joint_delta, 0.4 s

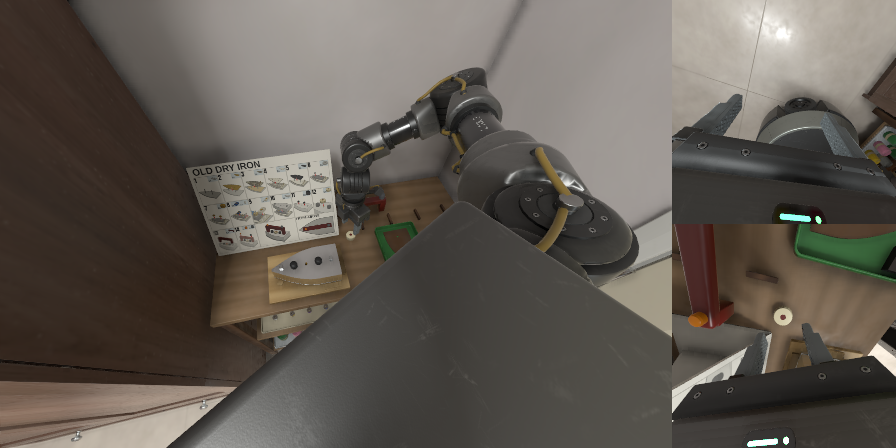R joints 80 54 -113 109 -62 -15 55, 419 -374 877, 0 1 -100, -100 5 0, 49. L joints -1 4 128 37 2 -40 119, -58 452 488, 0 0 -100, 93 -36 0, 110. Torso joints 843. Base. Head -40 55. Camera 105 -47 1528, 44 -37 -82, -64 -77 0

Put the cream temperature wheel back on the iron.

R484499489477527494479500 L502498500508500495500500 T499 B500500500
